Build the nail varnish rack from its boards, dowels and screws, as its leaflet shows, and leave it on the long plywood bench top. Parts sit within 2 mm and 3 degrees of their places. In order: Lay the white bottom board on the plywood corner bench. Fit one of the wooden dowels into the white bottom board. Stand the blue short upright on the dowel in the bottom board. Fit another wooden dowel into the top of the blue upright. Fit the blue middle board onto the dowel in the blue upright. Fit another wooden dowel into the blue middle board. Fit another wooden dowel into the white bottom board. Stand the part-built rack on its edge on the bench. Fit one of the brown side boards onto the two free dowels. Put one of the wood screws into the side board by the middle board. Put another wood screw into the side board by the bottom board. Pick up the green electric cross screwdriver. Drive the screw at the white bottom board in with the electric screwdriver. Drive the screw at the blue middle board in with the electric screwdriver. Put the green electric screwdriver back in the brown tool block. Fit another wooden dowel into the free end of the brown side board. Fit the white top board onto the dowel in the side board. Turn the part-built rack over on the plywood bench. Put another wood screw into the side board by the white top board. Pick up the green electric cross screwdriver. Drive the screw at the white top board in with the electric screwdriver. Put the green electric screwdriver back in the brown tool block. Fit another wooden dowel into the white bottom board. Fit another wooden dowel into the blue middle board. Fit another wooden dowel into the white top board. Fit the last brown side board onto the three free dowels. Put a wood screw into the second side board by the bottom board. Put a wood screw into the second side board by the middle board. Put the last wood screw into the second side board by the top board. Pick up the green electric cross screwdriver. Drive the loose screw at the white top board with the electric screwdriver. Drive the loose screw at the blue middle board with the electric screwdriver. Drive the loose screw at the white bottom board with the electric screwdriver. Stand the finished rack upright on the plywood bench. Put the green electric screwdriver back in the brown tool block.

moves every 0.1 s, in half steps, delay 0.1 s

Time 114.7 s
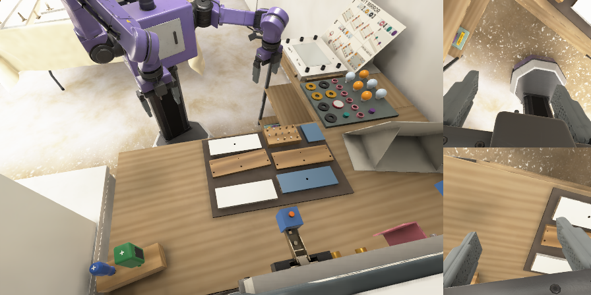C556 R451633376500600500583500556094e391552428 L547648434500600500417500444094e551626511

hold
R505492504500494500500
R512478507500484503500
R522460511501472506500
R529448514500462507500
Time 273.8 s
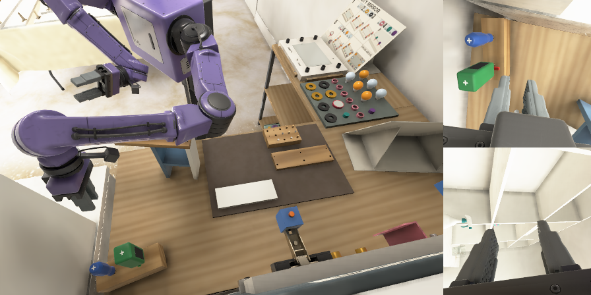C556 R393606367445472421539408505050e371560436 L421629289494597478481520596023e496600337

L580484393530480493528
L573502405528480493500
L560522423524484495500
L540540450515488496500
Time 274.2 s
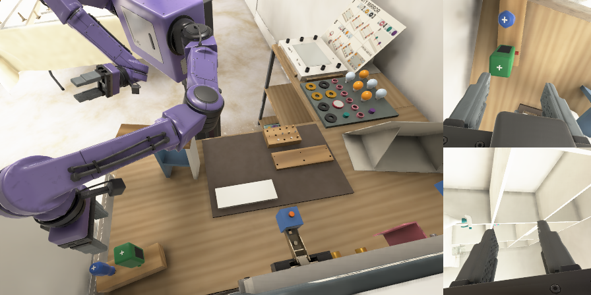C556 R393606367445472421539408505050e371560436 L434627271499600495470504595066e489594336

L522548474
L508536489
L502520497
hold
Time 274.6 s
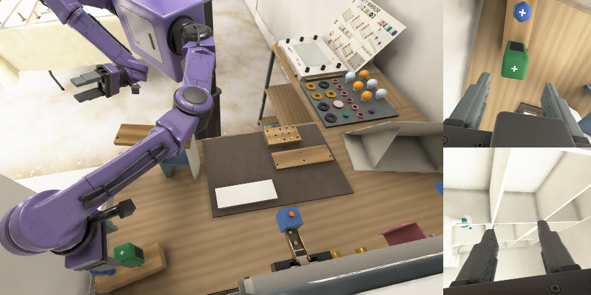C556 R393606367445472421539408505050e371560436 L438634266500600500467499594066e483594335

hold
hold
L498526499
L498554496
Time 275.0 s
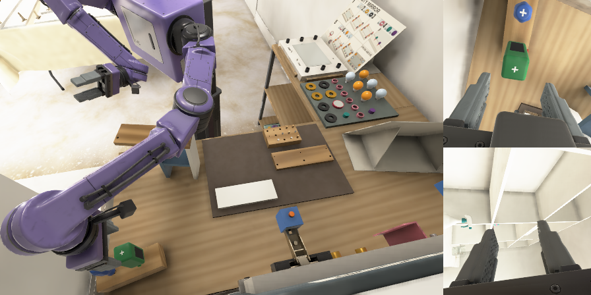C556 R393606367445472421539408505050e371560436 L438634266500600500467500594066e483594335

L499582494
L498592493498498499500
L498594496
L498590499
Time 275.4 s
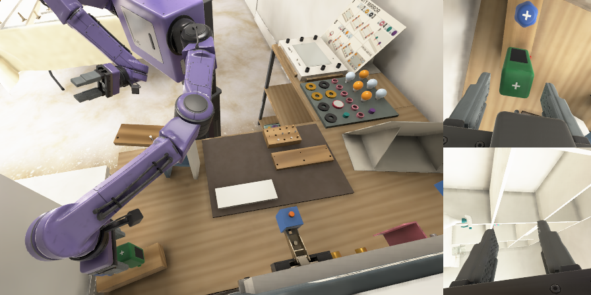C556 R393606367445472421539408505050e371560436 L438647265500600500466500594066e483599335

L499582502
L499570502
L500546500
hold
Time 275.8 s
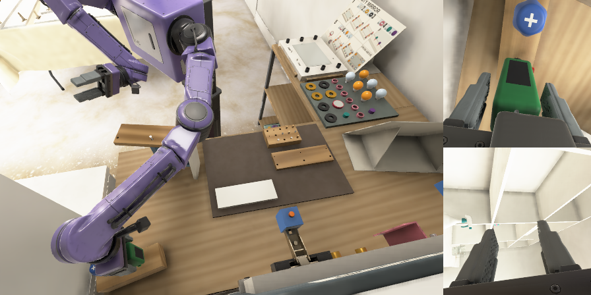C556 R393606367445472421539408505050e371560436 L437661265500600500466501594066e483606336

hold
L502500501
hold
hold
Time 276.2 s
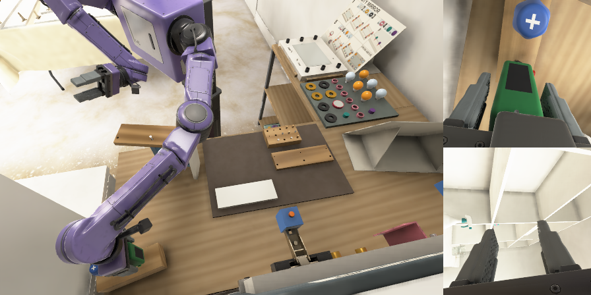C556 R393606367445472421539408505050e371560436 L437663265500600499466501594066e483607336

L500500500500500500460
L500500500500500500460
L500500500500500500460
hold
hold
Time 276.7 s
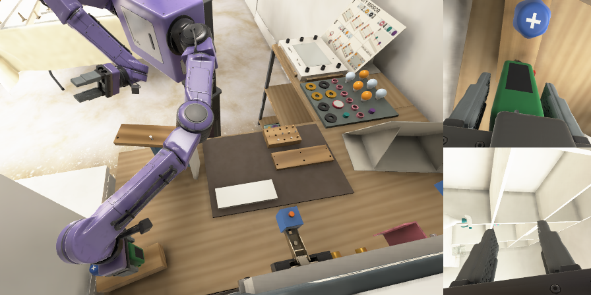C556 R393606367445472421539408505050e371560436 L438663265500600499466501594061e483607336

L499498502500500500460
L499498502500500500490
L499498502500500500490
L499498502500500500490
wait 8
R507494488497498500500 L499474502
R514486471494498498500 L499450502e501486498
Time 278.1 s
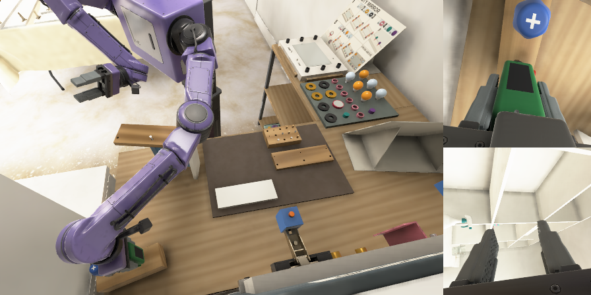C556 R393606367445472421539408505050e371560436 L438663265501600499466501594046e483607336

R526476449490496497500 L499426502
R535470434485496496500 L500418503
R543464420481492496500 L502412501
R545462414480492497500 L500412503
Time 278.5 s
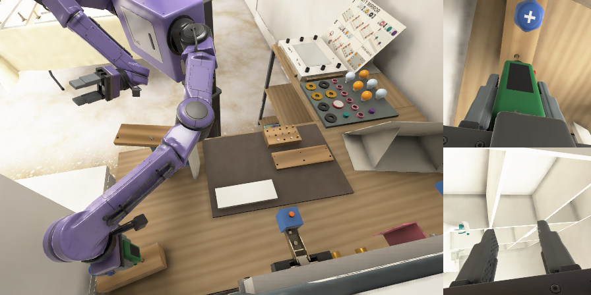C556 R397603360446469422537408510050e372564433 L437653265501600499466501594046e483604336

R539466424482492497500e506556475 L496408512500496500500
R530474443487494498500e497556480 L488404526498490499500
R516484469e491542488 L478406556495478496500
L467412585489466494500
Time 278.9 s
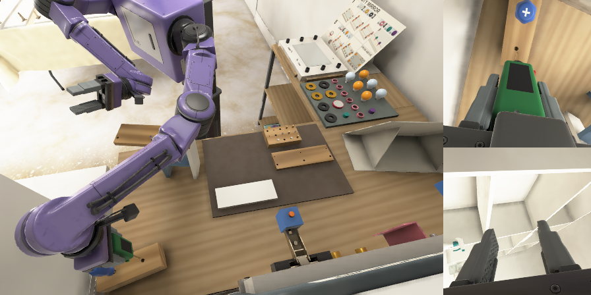C556 R404598347448462424535409521050e374572429 L437639267500600499464501593046e484597335

L458424613488458493500
L453434627488454493500
L451442633488456493500
R500500500 L451448626490460493500
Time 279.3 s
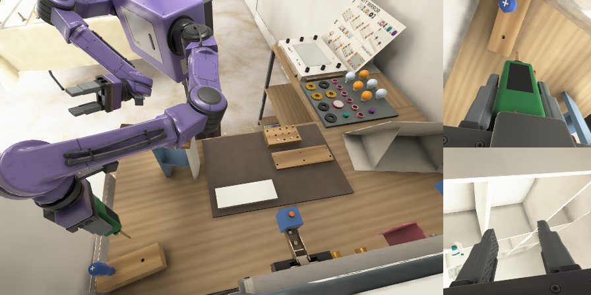C556 R404597345448461424534409523050e373575428 L431625282505600493445509583046e491594336

R500500500 L458454606492468494500
L467462580495476496500
L480476550497486498500
L492486524
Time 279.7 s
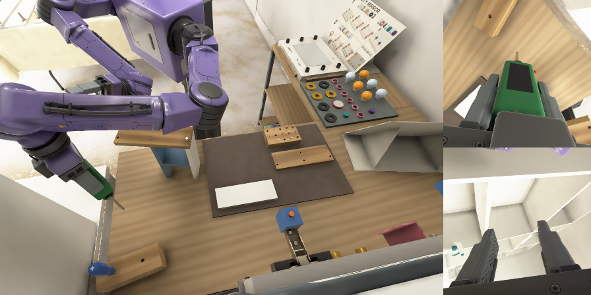C556 R404597345448461424534409523050e374575428 L423617301510599489430515570046e491591336

hold
hold
hold
hold
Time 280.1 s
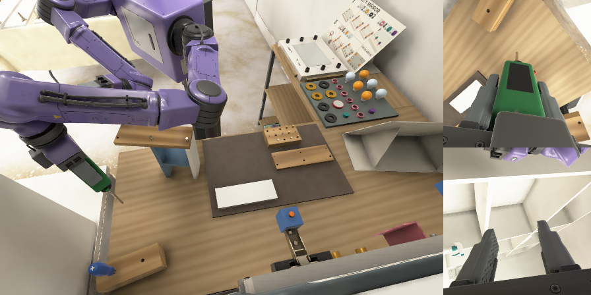C556 R405597345448461424534409523050e374575428 L422616304511599489428516568046e491590336

hold
hold
R500500503
hold
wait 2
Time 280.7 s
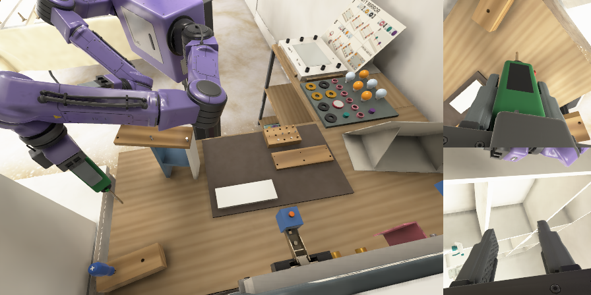C556 R404597345448461424534409523050e374575428 L422616304511599489428516568046e491590336

Re493508500
Re481526498
Re468544499
Re466554499
hold
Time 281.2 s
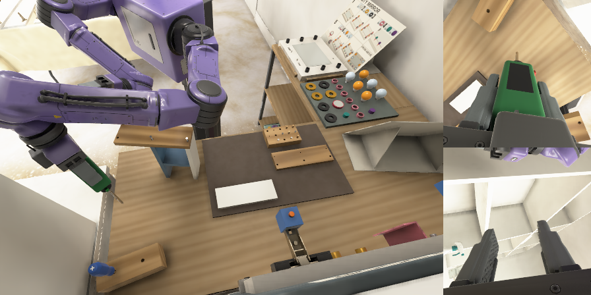C556 R405597345448462423534409523050e371578428 L422616304511599488428516568046e491590336

hold
hold
hold
B500500503
